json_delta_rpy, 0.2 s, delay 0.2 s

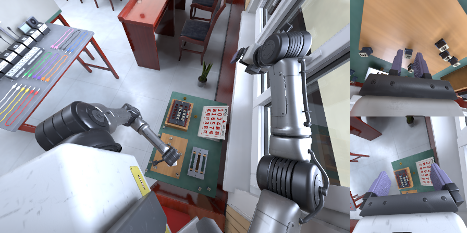R 633 206 517, 35 45 -82, 57 -80 -19, 94. L 190 87 54, 0 0 -100, 42 91 0, 28. Base. Head 57 68. Camera 191 48 873, 20 31 -93, 84 -54 0

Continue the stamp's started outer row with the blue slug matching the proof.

{"left": {"position": {"x": -0.5, "y": -0.2, "z": -4.8}}}
